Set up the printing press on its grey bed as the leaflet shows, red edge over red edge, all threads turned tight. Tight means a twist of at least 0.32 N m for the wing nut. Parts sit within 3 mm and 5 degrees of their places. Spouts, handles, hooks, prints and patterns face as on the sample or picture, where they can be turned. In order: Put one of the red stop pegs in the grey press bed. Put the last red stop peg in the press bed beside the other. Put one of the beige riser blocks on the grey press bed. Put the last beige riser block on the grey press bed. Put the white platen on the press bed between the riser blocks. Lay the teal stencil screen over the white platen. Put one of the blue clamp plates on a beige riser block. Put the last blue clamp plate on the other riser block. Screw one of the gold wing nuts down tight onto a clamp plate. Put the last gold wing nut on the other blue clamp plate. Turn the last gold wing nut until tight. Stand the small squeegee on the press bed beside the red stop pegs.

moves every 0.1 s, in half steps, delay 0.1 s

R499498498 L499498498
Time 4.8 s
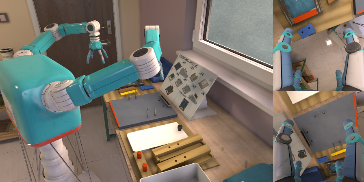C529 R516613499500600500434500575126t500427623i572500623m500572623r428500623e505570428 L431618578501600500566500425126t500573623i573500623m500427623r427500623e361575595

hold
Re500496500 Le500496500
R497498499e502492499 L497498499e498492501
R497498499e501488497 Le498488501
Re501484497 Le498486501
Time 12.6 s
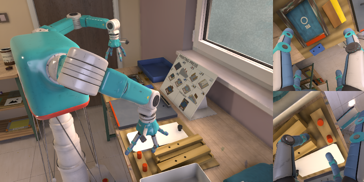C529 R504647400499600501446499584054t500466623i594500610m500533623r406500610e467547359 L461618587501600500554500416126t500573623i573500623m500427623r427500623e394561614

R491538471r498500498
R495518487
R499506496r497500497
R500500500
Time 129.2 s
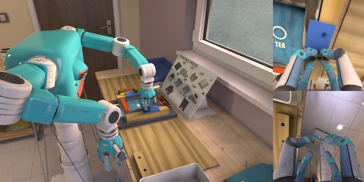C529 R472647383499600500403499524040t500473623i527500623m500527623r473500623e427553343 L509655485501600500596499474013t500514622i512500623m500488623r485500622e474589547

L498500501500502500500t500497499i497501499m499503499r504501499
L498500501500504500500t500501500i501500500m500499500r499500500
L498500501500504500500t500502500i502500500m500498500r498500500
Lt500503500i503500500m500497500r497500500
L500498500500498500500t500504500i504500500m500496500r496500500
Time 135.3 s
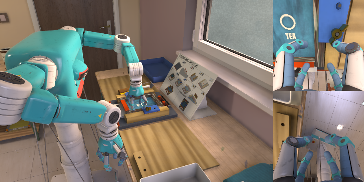C529 R472647383499600500403499524040t500473623i527500623m500527623r473500623e427553343 L496655490501600500588499453068t500542623i539500623m500461623r462500623e474587558

L543498515500502500500t500497500
L543498494500502500500
L535498475500502500500
L519498462
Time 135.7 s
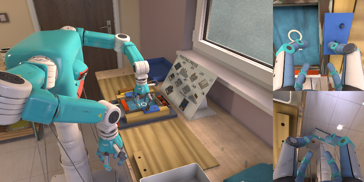C529 R472647383499600500403499524040t500473623i527500623m500527623r473500623e427553343 L504655494501600500587499451061t500536623i539500623m500461623r462500623e474587559

L500498457500502500500t500503501
L487496467t500504501
L487498479
L510502487t500503500
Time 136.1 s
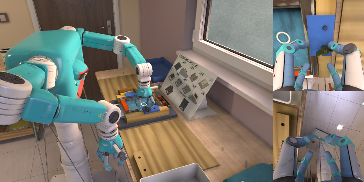C529 R472647383499600500403499524040t500473623i527500623m500527623r473500623e427553343 L505655486500600500587500450063t500537623i539500623m500461623r462500623e474587550

L531504492
L526502496
Lt500499500
L500498500
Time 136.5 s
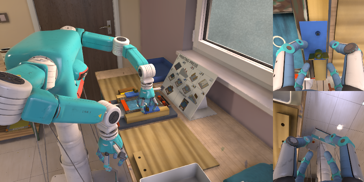C529 R472647383499600500403499524040t500473623i527500623m500527623r473500623e427553343 L509656484500600500587500450065t500540624i539500623m500461623r462500623e474588546

hold
hold
L498498501502462499500
L499498503502424499500
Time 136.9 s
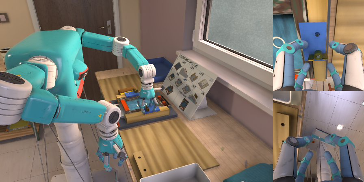C529 R472647383499600500403499524040t500473623i527500623m500527623r473500623e427553343 L510656484501600500587500450064t500539624i539500623m500461623r462500623e474588546

L498496501499412498500
L498496501499412498500
L500498500500412500500
L499498498500412500500
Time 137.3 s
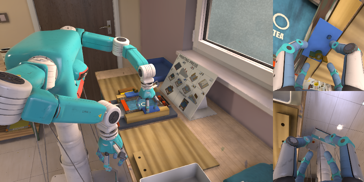C529 R472647383499600500403499524040t500473623i527500623m500527623r473500623e427553343 L510656484501600500600499509064t500539624i539500623m500461623r462500623e474588546

L497496499499410498500
L498496501501410497500
L501498502501410497500e496512500
L500498500500416500500
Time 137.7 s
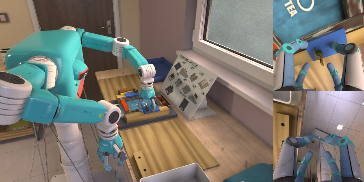C529 R472647383499600500403499524040t500473623i527500623m500527623r473500623e427553343 L510656484501600501572499569064t500539624i539500623m500461623r462500623e473589546

L498498501500448500500
L498498501500482500500
hold
hold
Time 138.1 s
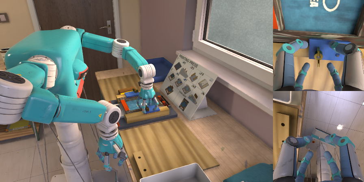C529 R472647383499600500403499524040t500473623i527500623m500527623r473500623e427553343 L510656484501600501540499592064t500539624i539500623m500461623r462500623e473591546

L500496500500504500500t500491500i491500500m500509500r508500501
L500496500500508500500t500487500i488500500m500512500r511500501
Lt500487500i488500500m500513500r512500500
L497498499t500487500i487500500m500513500r513500500
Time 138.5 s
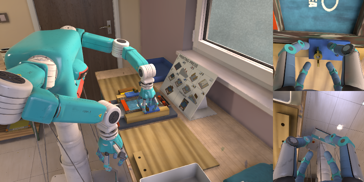C529 R472647383499600500403499524040t500473623i527500623m500527623r473500623e427553343 L510656484501600501542499591050t500531624i532500623m500468623r467500624e473591546

Lt500487500i487500500m500513500r513500500
L497498499500504500500t500487500i487500500m500513500r513500500
L498496501500514500500t500493499m500507499r507500499
L498496501500528500500t500498499i493500499m500507499r507500499
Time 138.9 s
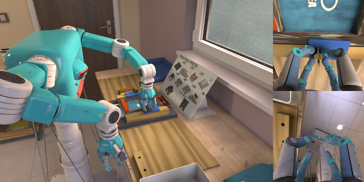C529 R472647383499600500403499524040t500473623i527500623m500527623r473500623e427553343 L510656484501600501544499590020t500515624i518500624m500482624r482500624e473591546

L497498499500558500500t500494497i494500497m500507497r506500497
L499498498500586500500t500488494i487500492m500515492r515500492
L500496500500600500500t500482490i479500486m500522486r522500486
L498496501500604500500t500481489i478500485m500523485r523500485
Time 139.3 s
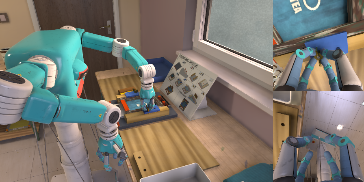C529 R472647383499600500403499524040t500473623i527500623m500527623r473500623e427553343 L510656484501600501576499565014t500513624i514500623m500486623r486500623e473590546

L498496501500606500500t500482489i478500486r522500486
L497494499501606502500m500522486
L497494499501604502500i479500487
L497494499500606500500
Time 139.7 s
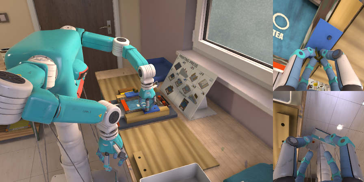C529 R472647383499600500403499524040t500473623i527500623m500527623r473500623e427553343 L510656484501600501600499492012t500512623i513500622m500487623r487500622e473588546

L498494501500606500500
L498494501501606502500
L498494501501604502500
L498494501500606500500
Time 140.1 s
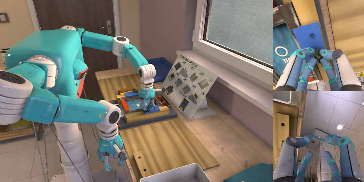C529 R472647383499600500403499524040t500473623i527500623m500527623r473500623e427553343 L510656484501600501565500424012t500512623i513500622m500487623r487500622e474587546

L498494501500606500500
L498494501500606500500
L498494501503606501500
L498494501503606501500
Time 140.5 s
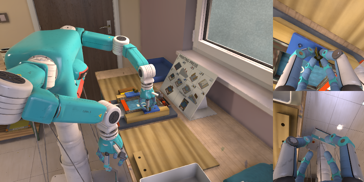C529 R472647383499600500403499524040t500473623i527500623m500527623r473500623e427553343 L510656484501600500492500400012t500512623i513500622m500487623r487500622e474586546

L498494501500604500500
L498494501500598500500
L498494501500574500500
L498494501501548502500
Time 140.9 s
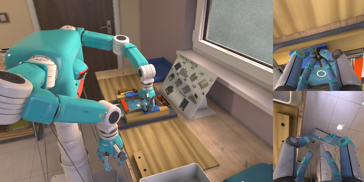C529 R472647383499600500403499524040t500473623i527500623m500527623r473500623e427553343 L510656484501600500426501432012t500512623i513500622m500487623r487500622e474585545

L498494501500524500500
L498494501500510500500
hold
Li479501486r522501486
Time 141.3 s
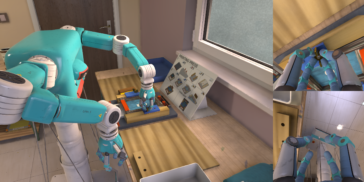C529 R472647383499600500403499524040t500473623i527500623m500527623r473500623e427553343 L510656484501600500415501448012t500512623i513500622m500487622r487500622e474585545

Lt500486492i483501490m500517490r517501490
L498492501t500495498i494500497m500506497r506500497
Lt500501500i501500500m500499500r499500500
L498490501t500502500i502500500m500498500r498500500
L498488501t500503500i503500500m500497500r497500500
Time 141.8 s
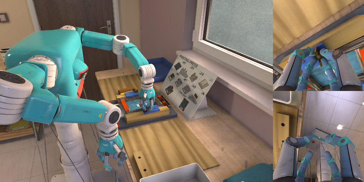C529 R472647383499600500403499524040t500473623i527500623m500527623r473500623e427553343 L510656484501600500414501449016t500514624i514500623m500485623r486500623e474585545

L498478501t500504500i504500500m500496500r496500500
L498466501t500512499i513500499m500489500r487500499
L496460506500494500500t500519499i523500498m500481500r477500498
L494458513500484500500t500524499i529500499m500475500r471500499
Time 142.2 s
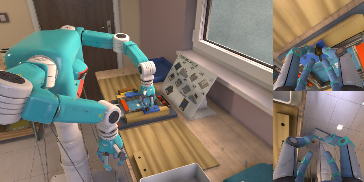C529 R472647383499600500403499524040t500473623i527500623m500527623r473500623e427553343 L509651484501600500414501449031t500523623i523500623m500478623r477500623e474583546

L488472529500466500500t500526500i527500500m500472500r472500500
L482490546500448500500t500526500i526500501m500471500r474500501
L474498564500432500500t500526500i525500501m500471500r475500501e501504573
L470498576500420500500t500521500i521500500m500477499r480500500
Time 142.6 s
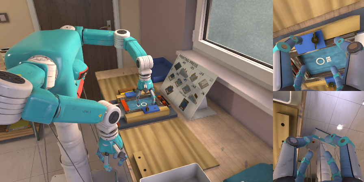C529 R472647383499600500403499524040t500473623i527500623m500527623r473500623e427553343 L507647492501600500433501426097t500556624i556500624m500445624r443500624e475579554

L468498582500414500500i512500499
L467498584500414500500
L467498584500416500500
L466498587500412500500
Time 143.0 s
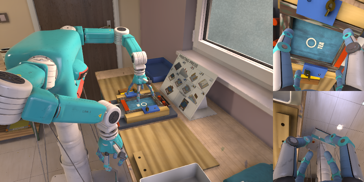C529 R472647383499600500403499524040t500473623i527500623m500527623r473500623e427553343 L500647510501600500490500401126t500572624i572500623m500427623r427500623e473579574

L467498584500414500500
L467498584500414500500
L467496584500414500500
L467498584500414500500
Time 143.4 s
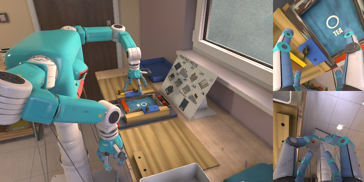C529 R472647383499600500403499524040t500473623i527500623m500527623r473500623e427553343 L493647529501600500552499415126t500573624i572500623m500427623r427500623e466579592

L467498584500416500500
L467498584500414500500
L467498584500414500500
L466502582501416502500
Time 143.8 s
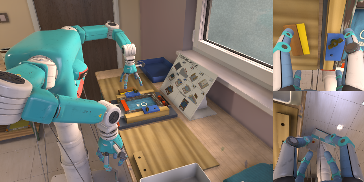C529 R472647383499600500403499524040t500473623i527500623m500527623r473500623e427553343 L486647547501600500593499463126t500573624i572500623m500427623r427500623e455578609

L469516579501418502500
L471534574500420500500
L477554556500436500500
L483566539500452500500e475522514
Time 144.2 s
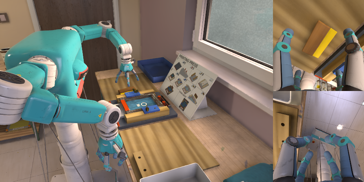C529 R472647383499600500403499524040t500473623i527500623m500527623r473500623e427553343 L479652564501600500597499522126t500573624i572500623m500427623r427500623e441578621

L490552523502470499500e489520504
L496528510502488499500
L498512501
L500502500500500500500
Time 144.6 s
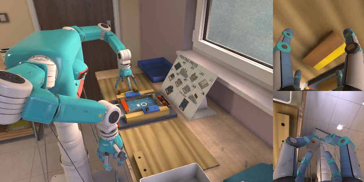C529 R472647383499600500403499524040t500473623i527500623m500527623r473500623e427553343 L477662568501600500592499540126t500573624i572500623m500427623r427500623e437582623

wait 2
Li502500500r499500499
Li508500497r492500497
Li514500493r486500493
Li517500489r487500493
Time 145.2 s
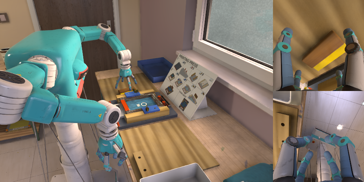C529 R472647383499600500403499524040t500473623i527500623m500527623r473500623e427553343 L478663568501600500592499540126t500573624i576500622m500427623r425500622e437583623

Li515500490r484500488
Li511500491r488500491
hold
hold
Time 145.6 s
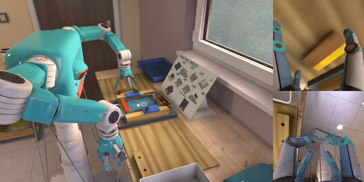C529 R472647383499600500403499524040t500473623i527500623m500527623r473500623e427553343 L478663568501600500592499540126t500573624i593500611m500427623r407500611e437583623

hold
L497506499
L497516499
L498528501
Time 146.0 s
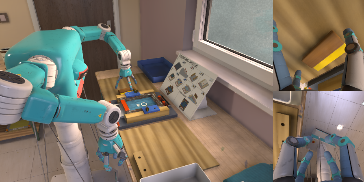C529 R472647383499600500403499524040t500473623i527500623m500527623r473500623e427553343 L478663568501600500592499540126t500572624i596500608m500427623r404500609e437583623

L498534501498498501500
L500530500
L497520499500500500500
L497508499
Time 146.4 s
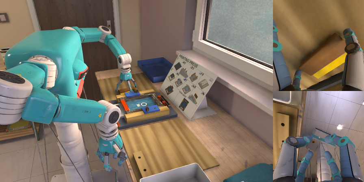C529 R472647383499600500403499524040t500473623i527500623m500527623r473500623e427553343 L477670568500600500591500541126t500572624i596500608m500427623r404500609e438587622

L500502500
hold
hold
Lt500496499m500505500
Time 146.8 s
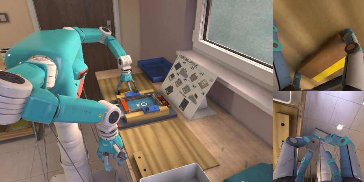C529 R472647383499600500403499524040t500473623i527500623m500527623r473500623e427553343 L477672568500600500591500541126t500572624i596500608m500427623r404500609e438588621

Lm500506500
Lt500496499m500505500
Lt500496500m500505500
Lt500496500m500505500
Lt500496500m500505500
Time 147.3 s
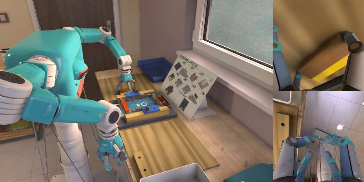C529 R472647383499600500403499524040t500473623i527500623m500527623r473500623e427553343 L477672568500600500591500541119t500566623i596500608m500435623r404500609e438588621

Lt500499501i499500501m500504501
Li498500502r502500502
hold
Lt500498501i497500503r503500502
Li496500503m500503501
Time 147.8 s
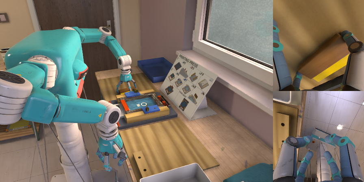C529 R472647383499600500403499524040t500473623i527500623m500527623r473500623e427553343 L477672568500600500591500541119t500567623i595500609m500435623r405500610e438588621

hold
Li497500502r503500502
L498496501
L498486501
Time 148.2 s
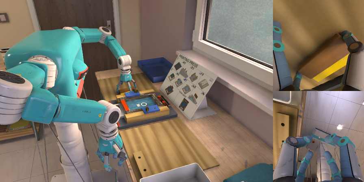C529 R472647383499600500403499524040t500473623i527500623m500527623r473500623e427553343 L477672568500600500591500541119t500567623i591500613m500435623r409500612e438588621

L500474500
L500460500
L499450498
L497456499
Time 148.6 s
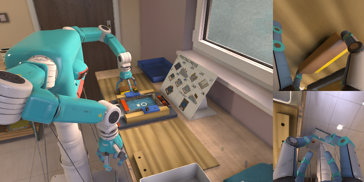C529 R472647383499600500403499524040t500473623i527500623m500527623r473500623e427553343 L477665568500600500591500541119t500567623i590500613m500435623r410500613e437586622

L500468500
L500482500
hold
hold
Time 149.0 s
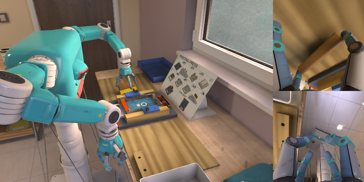C529 R472647383499600500403499524040t500473623i527500623m500527623r473500623e427553343 L477660568500600500591500541119t500567623i590500613m500435623r410500613e437582623

L500482500500502500500i499500501m500504501
L505464496502506499500t500497501m500505501r501500501
L521446483504520500500t500496501i498500501m500506501
L541438467508536503500i498500501r502500501e550472469
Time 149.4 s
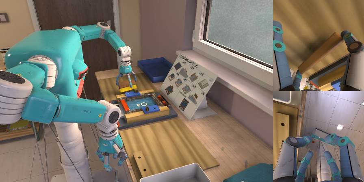C529 R472647383499600500403499524040t500473623i527500623m500527623r473500623e427553343 L478655568500600501593499537118t500567624i590500614m500435623r410500614e437580623

L564432449510552503500
L577434439512562502500t500497500r501500501
L585444432513568501500
L586460429514568499500
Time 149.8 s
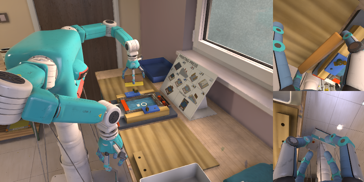C529 R472647383499600500403499524040t500473623i527500623m500527623r473500623e427553343 L493642557501600509600500497118t500567623i588500615m500436623r412500614e451575613

L586478429514566497500
L585492432513566495500
L585498432512568493500
L585498432512568491500
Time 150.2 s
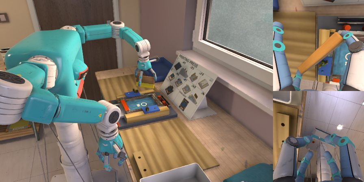C529 R472647383499600500403499524040t500473623i527500623m500527623r473500623e427553343 L512638541509598517586501449118t500567623i588500615m500436623r412500615e466574594

L583496433509568490500
L582500435508566488500
L572510443506562487500
L561520452504556488500
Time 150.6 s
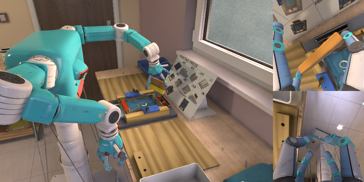C529 R472647383499600500403499524040t500473623i527500623m500527623r473500623e427553343 L531639527525595516551501414118t500567623i588500615m500436623r412500615e473574577

L536524473502536493500
L516522487500518496500
L505512496
L499502498499502498500
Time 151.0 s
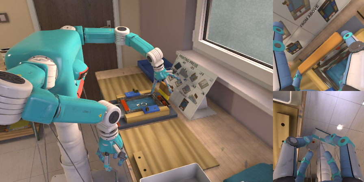C529 R472647383499600500403499524040t500473623i527500623m500527623r473500623e427553343 L539644521533594511530501404118t500567623i588500615m500436623r412500615e474578569

hold
hold
L498498501
hold
hold
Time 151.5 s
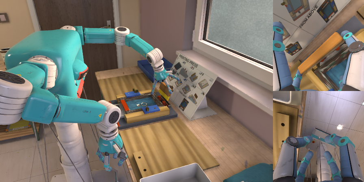C529 R472647383499600500403499524040t500473623i527500623m500527623r473500623e427553343 L539644521533594510529500404118t500567623i588500615m500436623r412500615e474578569

hold
hold
L501502502503502501500
L506508504
L511516506503502501500
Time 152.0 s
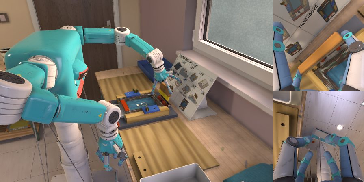C529 R472647383499600500403499524040t500473623i527500623m500527623r473500623e427553343 L539645522533594511528501404118t500567623i588500615m500436623r412500615e474579569

L514520507503504501500
L511516506502504499500
L508510503502502499500
hold
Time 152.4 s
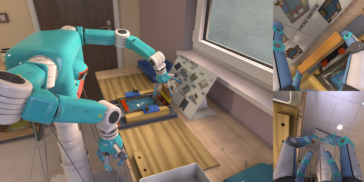C529 R472647383499600500403499524040t500473623i527500623m500527623r473500623e427553343 L542649523533594512526503404118t500567623i588500615m500436623r412500615e474581567

hold
hold
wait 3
L500494500
hold
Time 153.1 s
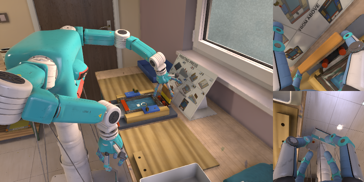C529 R472647383499600500403499524040t500473623i527500623m500527623r473500623e427553343 L542650523533594512526503404118t500567623i588500615m500436623r412500615e475582566

L497496499
hold
hold
L500498500
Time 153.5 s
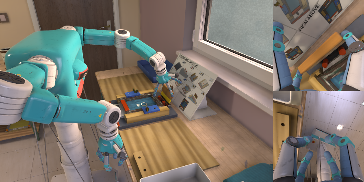C529 R472647383499600500403499524040t500473623i527500623m500527623r473500623e427553343 L542650523533594512526503404118t500567623i588500615m500436623r412500615e475582566

L500500500
L497504499498502501500
L497508499
L498510501
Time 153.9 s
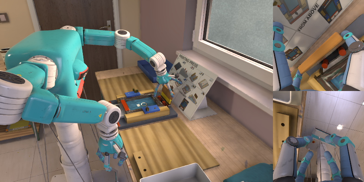C529 R472647383499600500403499524040t500473623i527500623m500527623r473500623e427553343 L542651523532594511526503403118t500567623i588500615m500436623r412500615e474582566

L497512499
L492506497
L485500495
L479498495
